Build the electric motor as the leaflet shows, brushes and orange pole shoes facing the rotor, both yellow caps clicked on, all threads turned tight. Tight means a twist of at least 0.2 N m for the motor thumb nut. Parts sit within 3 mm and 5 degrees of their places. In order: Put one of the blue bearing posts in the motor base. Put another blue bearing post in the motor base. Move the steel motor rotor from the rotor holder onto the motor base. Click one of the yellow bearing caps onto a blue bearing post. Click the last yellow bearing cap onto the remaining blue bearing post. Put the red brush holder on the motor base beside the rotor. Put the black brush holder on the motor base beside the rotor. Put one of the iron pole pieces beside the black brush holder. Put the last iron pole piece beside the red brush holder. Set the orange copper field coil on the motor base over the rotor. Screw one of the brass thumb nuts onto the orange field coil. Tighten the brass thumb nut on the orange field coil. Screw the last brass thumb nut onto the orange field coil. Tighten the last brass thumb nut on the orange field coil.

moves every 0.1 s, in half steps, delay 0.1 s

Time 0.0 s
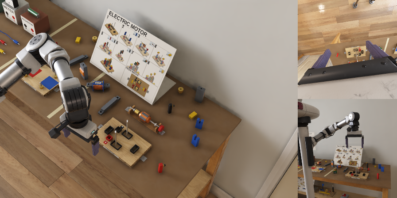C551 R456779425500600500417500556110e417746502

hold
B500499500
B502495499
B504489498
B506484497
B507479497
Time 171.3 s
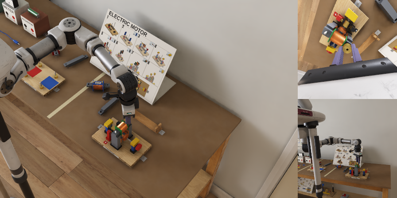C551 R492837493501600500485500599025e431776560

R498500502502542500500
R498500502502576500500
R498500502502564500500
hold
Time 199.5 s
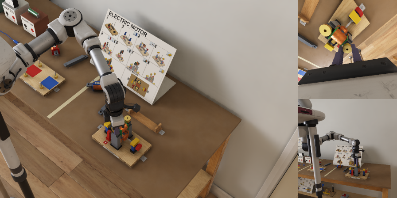C551 R480836479500600500520500402025e434760554

R502500500502628500500
R502500498502628500500e502522504
R502500498500628500500
R502500498500628500500
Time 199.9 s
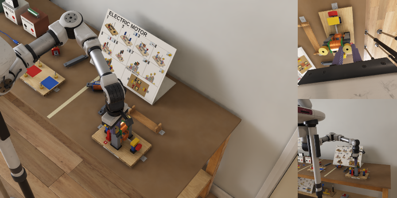C551 R480836479500600500436500423025e434763555

R502500498500628500500
R502500498500628500500
R500500498500628500500
R500500498500628500500
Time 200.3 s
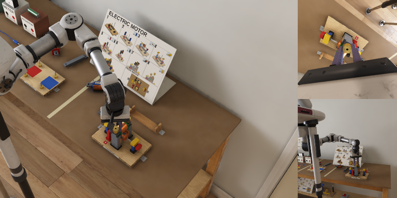C551 R480836479500600500400500502025e434766556

R500500496500628500500
R500500496500628500500
R500500498500628500500
R498500498500630500500
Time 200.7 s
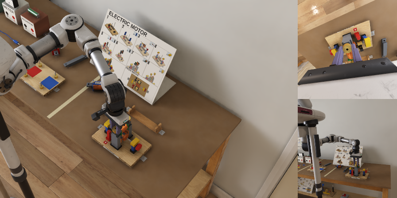C551 R480836479500600500439500580025e434768556

R498500498500630500500
R498500498500628498500
R498500498500624498500
R498500498502612500500
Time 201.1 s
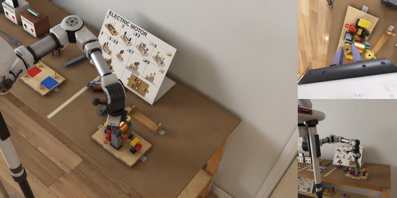C551 R480836479500600499525501597025e434770556

R498500500502596500510
R498500500502570500509
R498500500500544500500
R498500500500520500500
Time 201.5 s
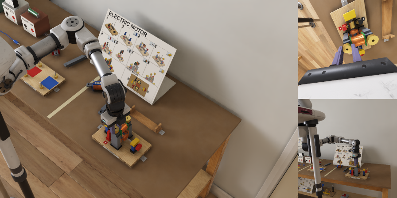C551 R480836479500600500575500566025e435771556

hold
hold
hold
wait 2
R500500500500450500500e500502500
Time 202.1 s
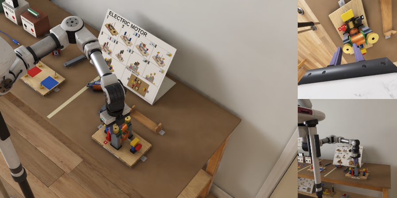C551 R480836479500600500579500562034e434771556

R500500500500400500500
R500500500500374500500
R500500500500374500500
R500500500500372500500
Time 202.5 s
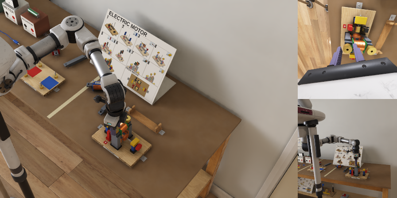C551 R480836479500600500524500597034e434770556

R500500500498372500500e498498502
R502500500498372500500
R500500500500372500500
R500500500500372500500
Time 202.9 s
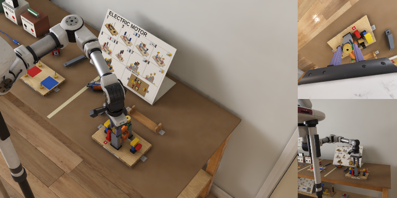C551 R480836479500600499448500586034e434769556

R500500500500372500500
R500500500498372500500
R500500500498372500500
R500500500500372500500
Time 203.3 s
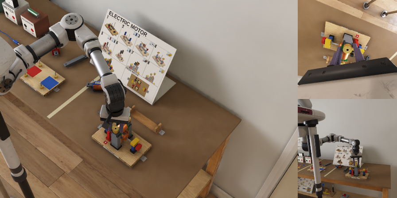C551 R480836479500600500400500502034e435767556

R500500500500372500500
R500500500500372498500e500492498
R500500500500372498500
R500500500498372500500
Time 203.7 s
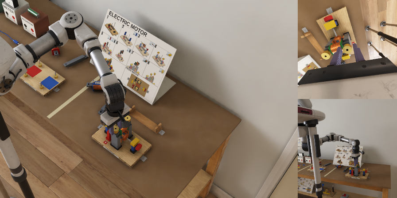C551 R480836479500600500437501423034e434764555

R500500500498372500500
R500500500500372500500
R500500500500374500500
R500500500500374500500
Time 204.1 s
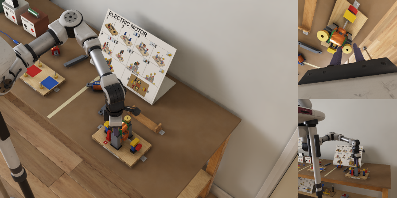C551 R480836479500600500521500402034e434762555

R500500500500372500500
R500500498498372500500
R500500500498374500500
R500498502500386500500
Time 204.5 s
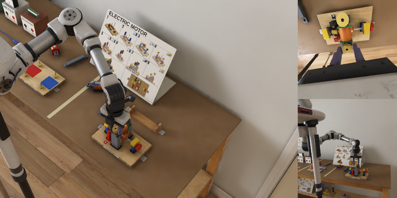C551 R480836479500600500589500455034e434758554

R500500500500404500465
R500500500500432500500
R500500500500458500500e500500500
R500500500500480500500
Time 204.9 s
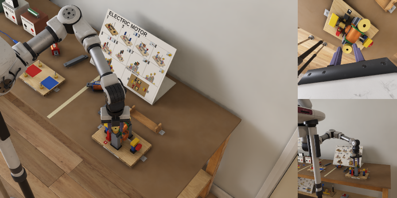C551 R480836479500600500599500514032e434754553

hold
hold
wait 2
R500500500500550500500
R500500500500600500500
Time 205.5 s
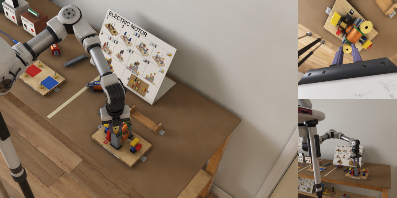C551 R480836479500600500598500519025e434755553

R500500500500626500500
R500500500500628500500
R500500500500628500500
R500500500502628500500
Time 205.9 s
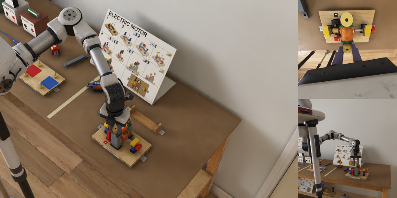C551 R480836479500600500583500445025e434758554

R500500500502628500500
R500500500502628500500
R502500500502628500500
R502500500502628500500
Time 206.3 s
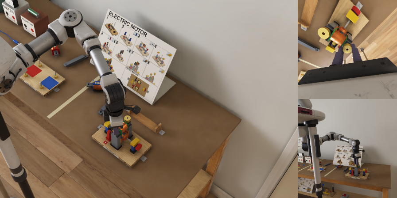C551 R480836479500600500520500402025e434761555

R502500498502628500500
R502500498502628500500
R500500498500628500500
R500500498500628500500e500520504
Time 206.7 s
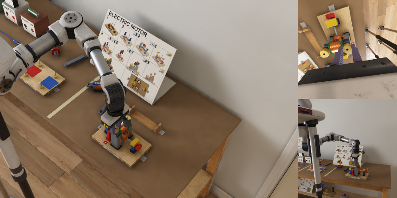C551 R480836479500600500436500423025e434764555

R500500498500628500500
R500500498500628500500
R500502498500628500500
R500502498500628500500
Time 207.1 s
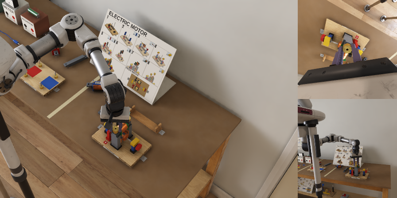C551 R480836479500600500401500513025e434767556

R500502498500628500500
R500502498500630500500
R500502498500630500500
R500502498500628500500
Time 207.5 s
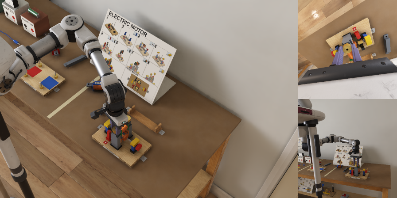C551 R480836479500600500449500586025e434769556

R500502498500628500500
R500502498500626500500
R500502498500612498500
R500502500500594498510
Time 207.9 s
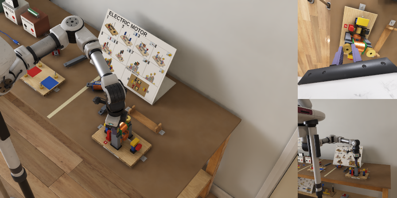C551 R480836479499600500535501594025e435770556

R500502500500568500509
R500502500502544500500
R500502500500522500500
hold
